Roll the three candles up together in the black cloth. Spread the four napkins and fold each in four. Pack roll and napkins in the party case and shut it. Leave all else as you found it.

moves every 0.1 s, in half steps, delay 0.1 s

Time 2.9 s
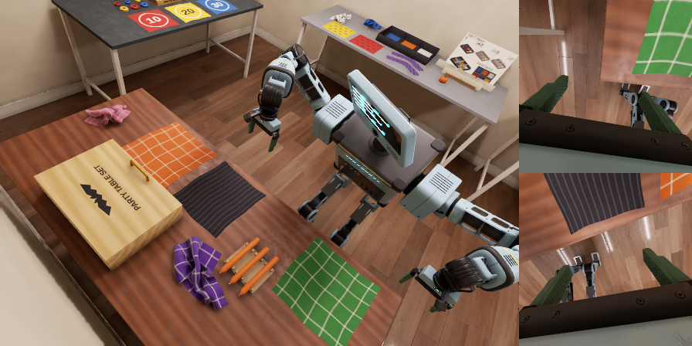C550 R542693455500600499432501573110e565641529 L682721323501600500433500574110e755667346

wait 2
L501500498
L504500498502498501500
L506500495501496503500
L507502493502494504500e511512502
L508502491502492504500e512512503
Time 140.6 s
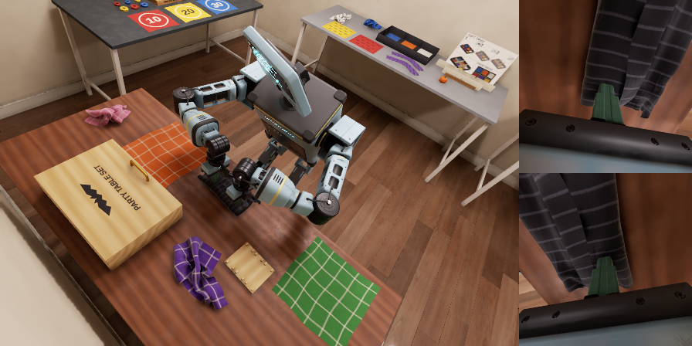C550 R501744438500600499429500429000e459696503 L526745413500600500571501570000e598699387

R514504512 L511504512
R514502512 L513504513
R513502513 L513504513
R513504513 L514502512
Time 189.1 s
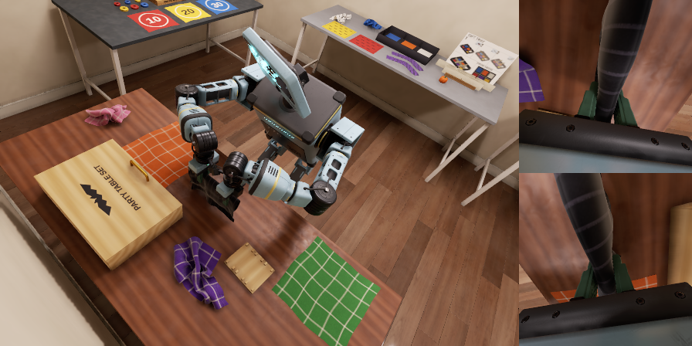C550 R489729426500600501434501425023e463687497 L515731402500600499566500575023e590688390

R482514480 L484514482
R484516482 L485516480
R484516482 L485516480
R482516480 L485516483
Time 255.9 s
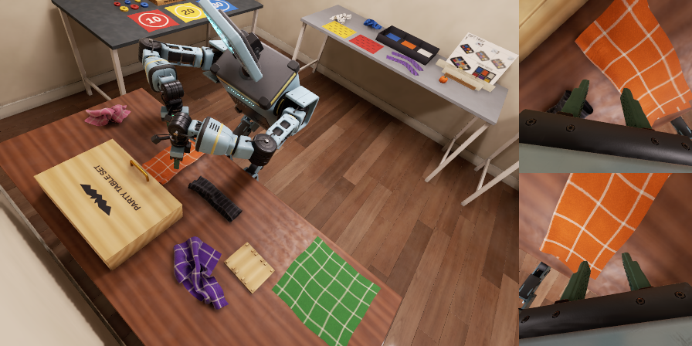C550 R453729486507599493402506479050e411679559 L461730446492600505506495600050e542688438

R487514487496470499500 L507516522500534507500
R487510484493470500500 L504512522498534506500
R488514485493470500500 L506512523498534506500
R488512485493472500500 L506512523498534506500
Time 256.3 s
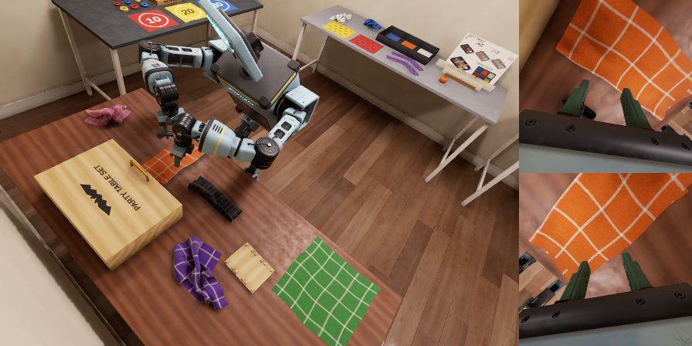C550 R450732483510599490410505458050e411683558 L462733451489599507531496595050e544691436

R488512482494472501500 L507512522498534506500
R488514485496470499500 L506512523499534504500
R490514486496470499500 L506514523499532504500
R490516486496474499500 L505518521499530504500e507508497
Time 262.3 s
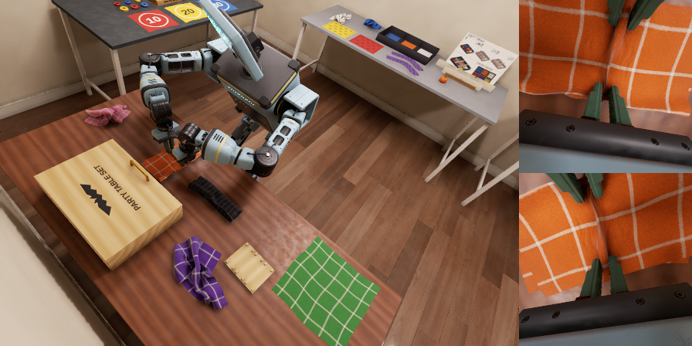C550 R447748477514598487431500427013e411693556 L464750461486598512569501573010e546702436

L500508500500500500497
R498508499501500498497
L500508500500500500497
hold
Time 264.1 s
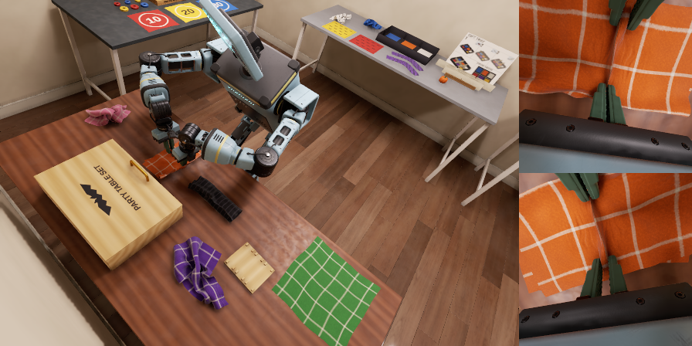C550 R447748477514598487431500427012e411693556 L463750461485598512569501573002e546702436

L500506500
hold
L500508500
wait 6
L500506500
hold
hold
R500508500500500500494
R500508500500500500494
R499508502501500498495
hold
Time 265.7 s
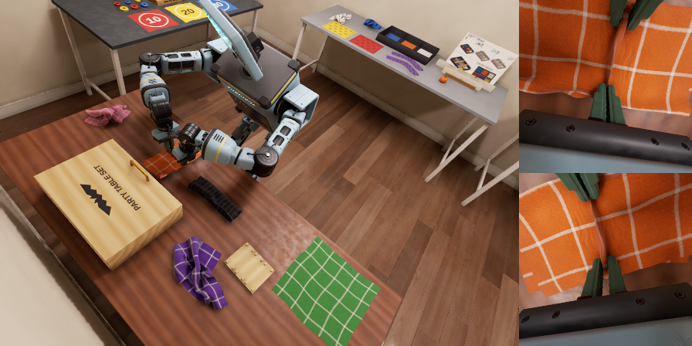C550 R447748477514598487431500427010e411693556 L464750461485598512569501573002e546702436

hold
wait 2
R498506499 L500504500
R498502499 L502500501
R500496500 L502494501
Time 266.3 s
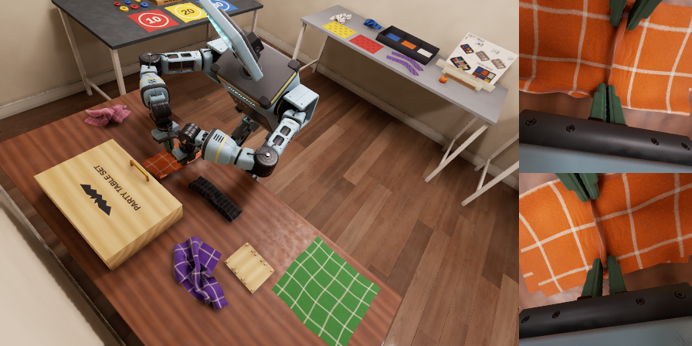C550 R447748476515598487431501427010e411693556 L464750461486598512569501573002e546702436

R500490500 L501488498
R500482500 L501482498500498500500
R498478499 L500480500
R498478499500498500500 L502478501
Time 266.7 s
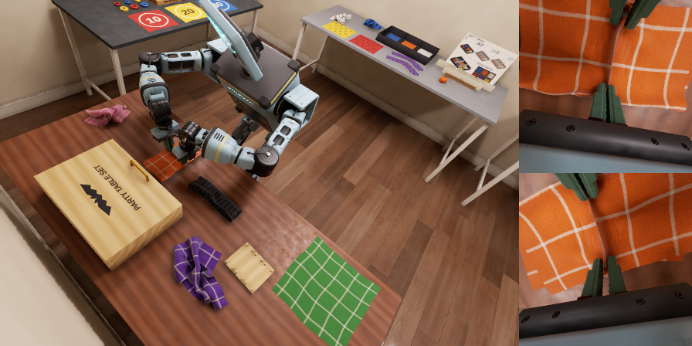C550 R447746476515598488432501427010e411692556 L464747461485598512568501573002e546701436

R500480500 L502478501
R500480500 L502478501
R499480502 L500480500500498500500
R498480499 L501482498
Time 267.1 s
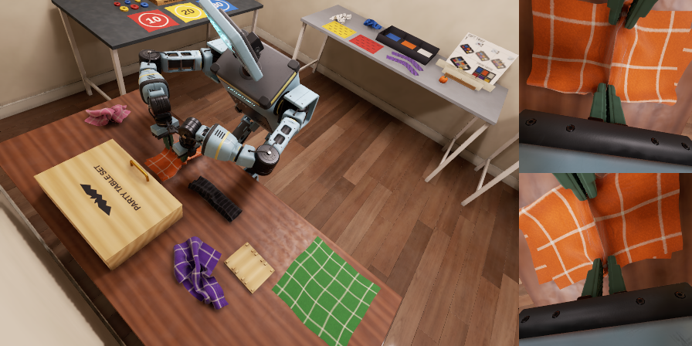C550 R447741476515598488432501426010e411690556 L464743461485598512568501574002e546699436

R498484499 L501484498
R500490500502498501500 L500488500
R500494500 L500492500
R500496500500500500500
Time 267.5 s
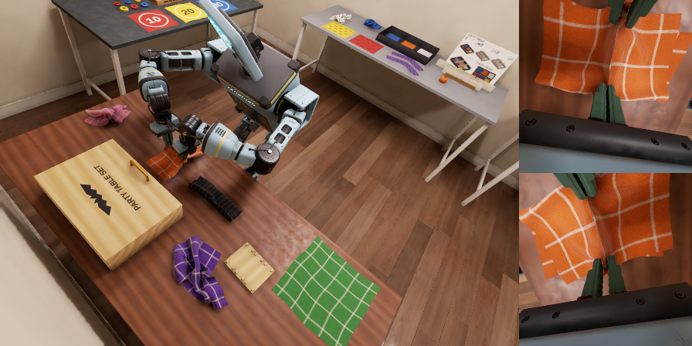C550 R447738476514598488433501426010e412688555 L464739461485598512567501574002e546697435

hold
hold
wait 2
R500496500 L502496501
R500490500 L502488501501500498500
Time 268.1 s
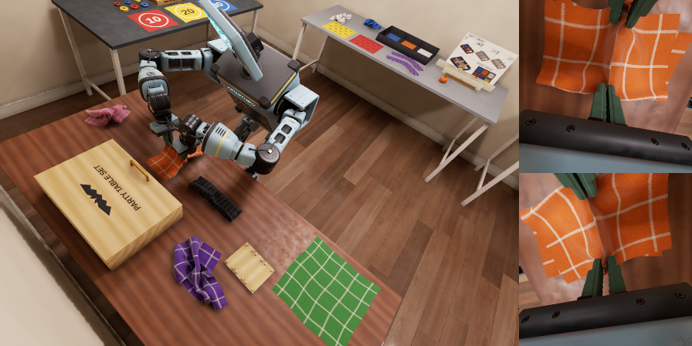C550 R447738476515598488433501426010e412688556 L464739461485598512567501574002e546697435

R501480503 L502478501
R501470503 L502472504
R502462504e502476501 L504464505500498500500
R503458502500498500500e503476499 L504458505
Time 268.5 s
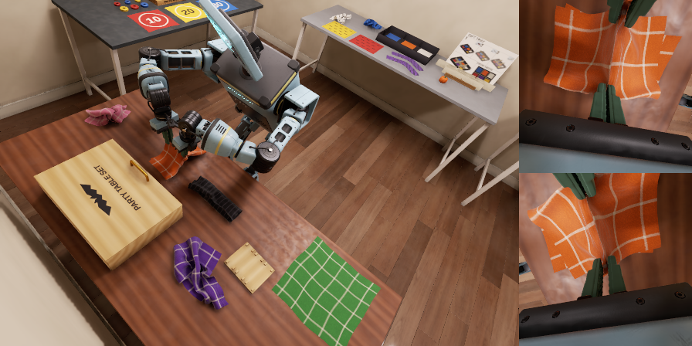C550 R447731477515598488433501426010e412685556 L465733461486598512567500575002e546694436

R505456503e503478499 L505456503
R504456505e502478504 L504456505500498500500e496472502
R505458506499498502500e502476504 L507458507e499472502
R507458507 L508456510e502476501
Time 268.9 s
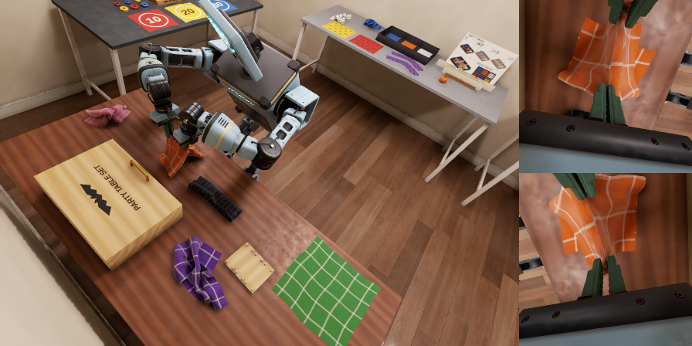C550 R448722478514598488434500425010e412680556 L466723462486598512566500575002e546688436

R508458510 L509458511e502478501
R508458510 L509460511501498498500e498476503
R509458511 L509458511
R509460511500498500500 L509460511
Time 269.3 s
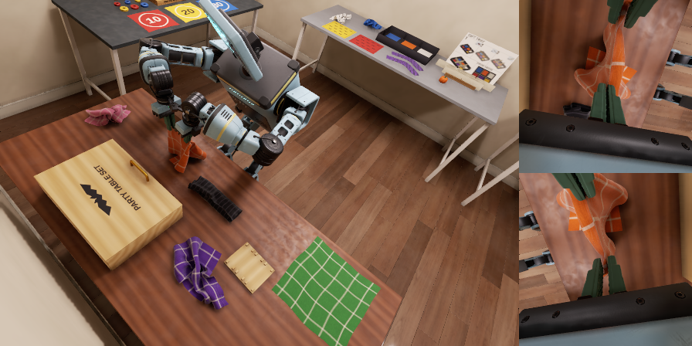C550 R449714480514598488434500425010e413677557 L467715465486598513565500576002e546684436

R510464510 L509464511
R507470507 L508470510
R505478506 L505478506
R502486504 L505486503500498500500
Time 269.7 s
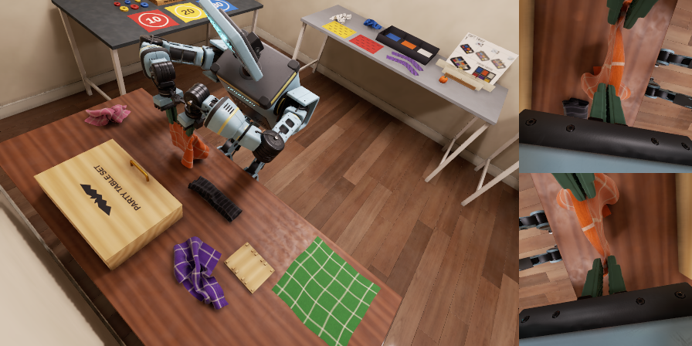C550 R451707482514598488435500424010e413673557 L469708467486598513565500576002e546680437

R502494501
R500498500
L500500500
hold
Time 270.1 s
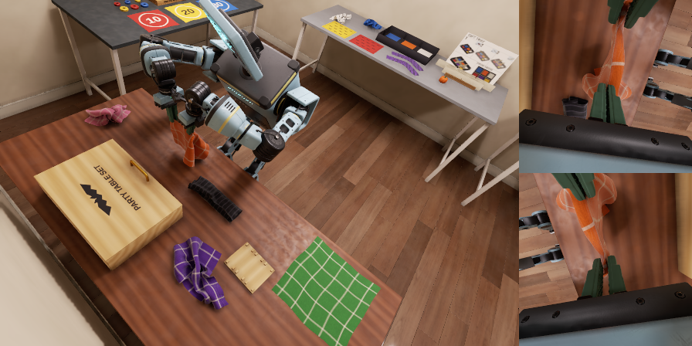C550 R452705482514598488435500424010e413672557 L470707467486598512564500577002e546679437

hold
hold
hold
hold
hold
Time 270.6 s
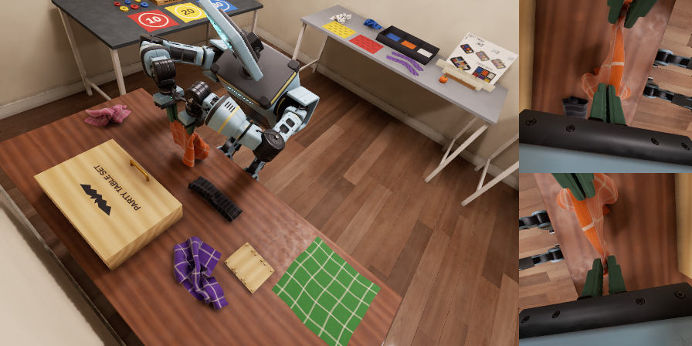C550 R452705482514598488435500424010e413672557 L470707467486598512564500577002e546679437

hold
hold
hold
L500500500500500500534
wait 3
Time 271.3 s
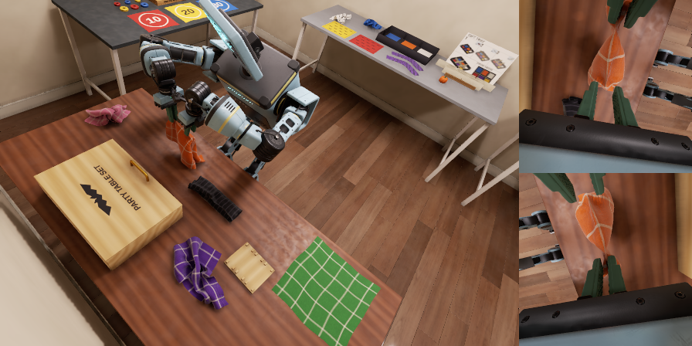C550 R451705482514598488435500424010e413672557 L470707467486598512564500577036e546679437

hold
hold
hold
hold
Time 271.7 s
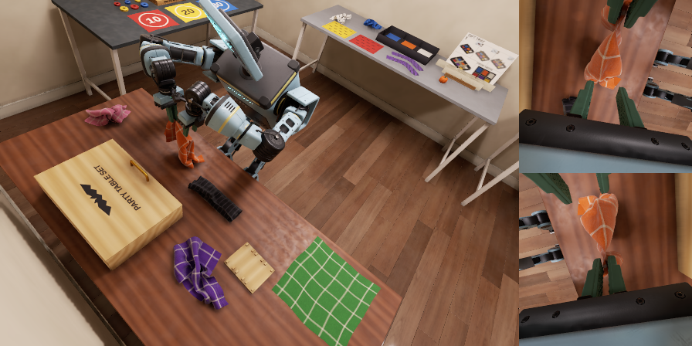C550 R451705482514598488435500424010e413672557 L470707467486598512564500577036e546679437

hold
hold
R500498500 L504498498
R500496500 L508494491
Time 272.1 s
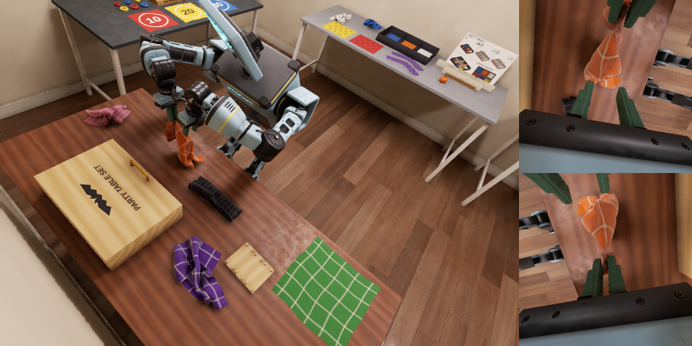C550 R451705482514598488435500424010e413672557 L470707467486598512564500577036e546679437

R501490498498500499500 L516490487
R502484497496498499500 L522486481499500502500
R501474496493498500500 L528482473498500503500
R502466494491500503500 L531482468496500502500
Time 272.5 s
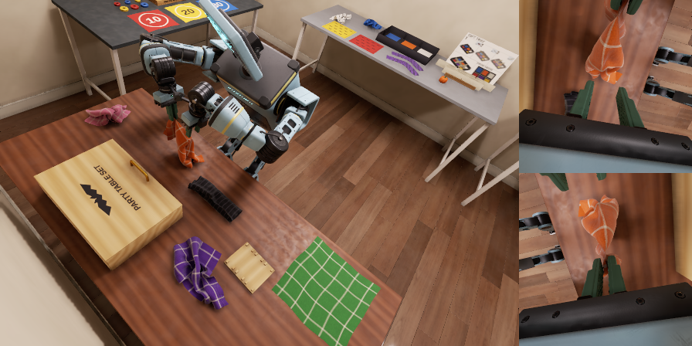C550 R452702482514598485436498423010e414671558 L474703463484598512564501577036e551679435

R502458489485500504500e503476509 L533484469495502504500e539490488
R502452487481498507500 L531486468494502505500
R502448487479498505500 L532486466493500507500
R501448484479498505500 L532488466491500506500
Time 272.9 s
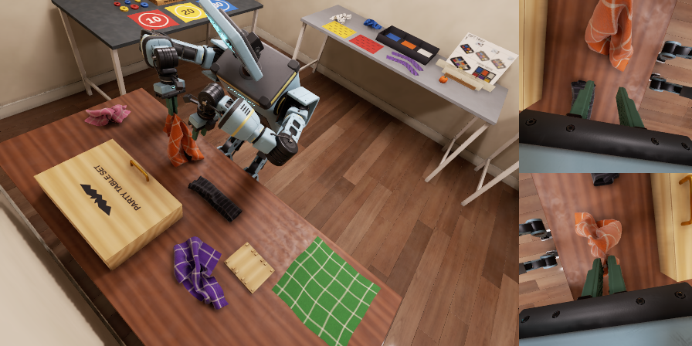C550 R452693480511596474437487424009e414667559 L481701457481598508565506576036e557678432

R500448486479498505500 L530488467491500506500
R502448487479500505500 L529488469493500507500
R502452487481500507500 L527488470494500505500
R501460488484498506500e504482508 L524492475495500504500
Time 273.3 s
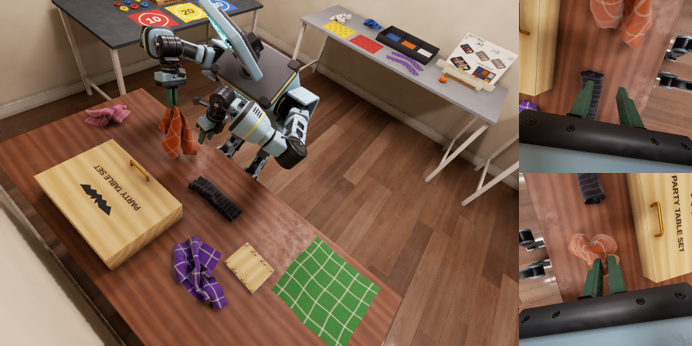C550 R452682477508591460438473426009e415664561 L487698450476597502564514575036e566678430

R500472493488498504500e503484509 L517494482496500502500
R501482496492500502500 L510496490496500502500
R499492497
L501498498
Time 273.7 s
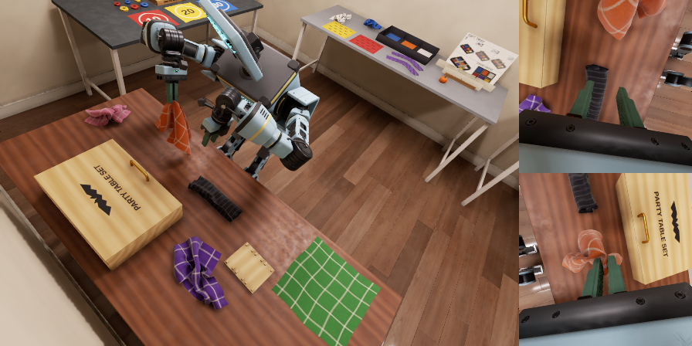C550 R453676475506588453439465429009e415661563 L490697446474597499564518575036e571678429

hold
hold
hold
hold
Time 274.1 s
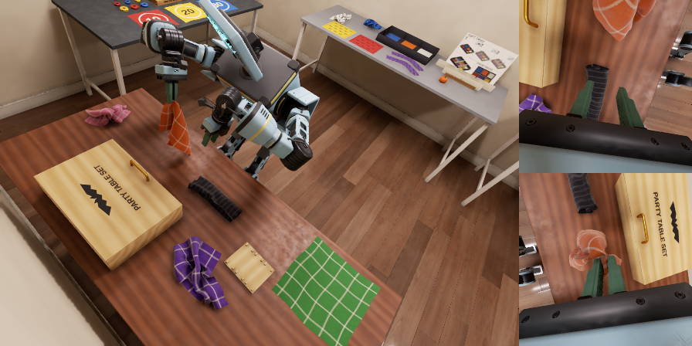C550 R453676475506588453439466428009e415661563 L490697446474597499564518575036e571678429

hold
hold
hold
hold
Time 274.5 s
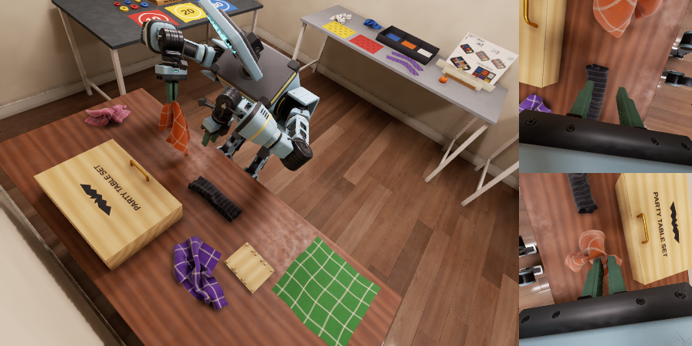C550 R453676475506588453439466428009e415661563 L490697446474597499564518575036e571678429

hold
hold
hold
hold
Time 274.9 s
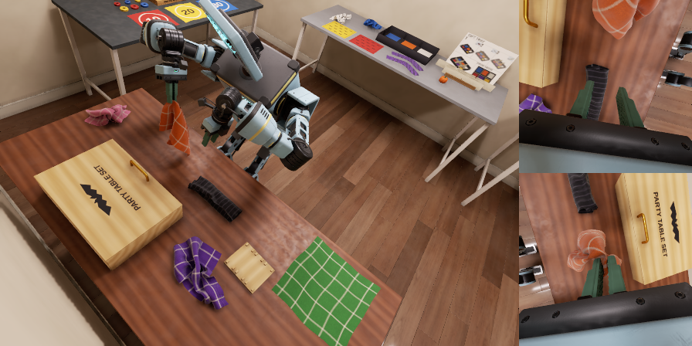C550 R453676475506588453439466428009e415661563 L490697446474597499564518575036e571678429

hold
hold
hold
hold
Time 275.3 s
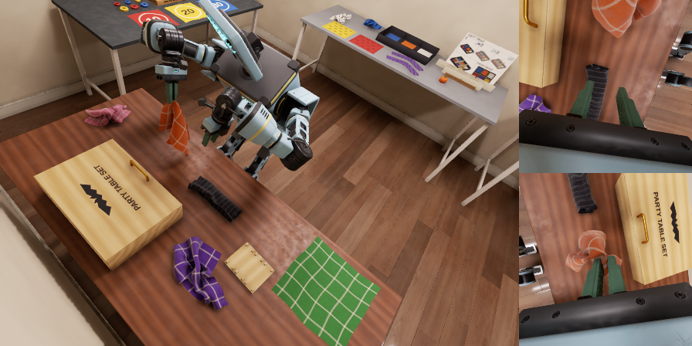C550 R453676475506588453439466428009e415661563 L490697446474597499564517575036e571678429

hold
hold
hold
hold
